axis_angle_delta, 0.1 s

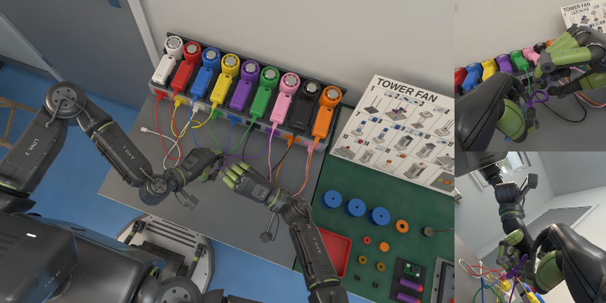R 365 -201 154, 37 82 -43, -19 52 83, 6, tips 17 32 106, 18 62 108, 6 43 74, -10 41 65, -21 39 59. L 384 -182 106, 23 -50 -84, -95 9 -31, 2, tips 18 -34 106, 18 -58 108, 7 -45 63, -10 -43 56, -22 -42 51. Base. Camera 174 -274 951, 30 10 -95, 34 -94 1

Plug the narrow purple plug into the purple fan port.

right position: 0.1 -2.1 -0.1; rotation: -0.50 -0.80 0.31 7.3; gripper: 0.7; thumb: 0.0 0.0 0.0; index: 0.0 0.1 0.0; middle: 0.0 0.0 0.0; ring: 0.0 0.0 0.1; little: 0.0 0.0 0.0
left position: 0.0 0.0 0.0; rotation: 0.73 0.27 -0.63 0.4; gripper: 0.0; thumb: 0.1 -1.1 -0.6; index: 0.2 1.1 -0.6; middle: 0.0 0.0 0.0; ring: 0.0 0.0 0.0; little: 0.1 0.0 0.0
base: 0.0 0.0 0.0
